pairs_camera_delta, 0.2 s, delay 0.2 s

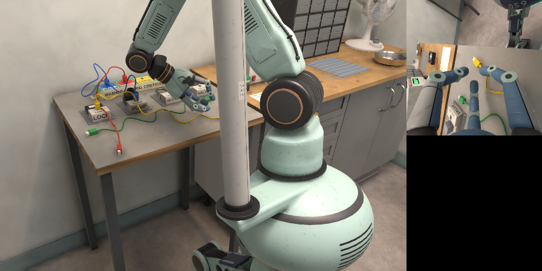R 12 -106 1043, 77 48 42, -63 70 34, 25, tips 0 -21 146, 18 10 147, -17 10 146. Base. Camera 1317, 3 -86 -52

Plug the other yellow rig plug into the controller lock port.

position x=+5 y=+5 z=+7 rotation rx=-0.6 ry=+1.1 rz=-0.4 grip=+1 thumb thumb_x=+0 thumb_y=+1 thumb_z=+1 index index_x=+0 index_y=+0 index_z=+0 middle middle_x=+0 middle_y=+0 middle_z=+0 | base forward=+0 left=+0 turn_left=+0.0
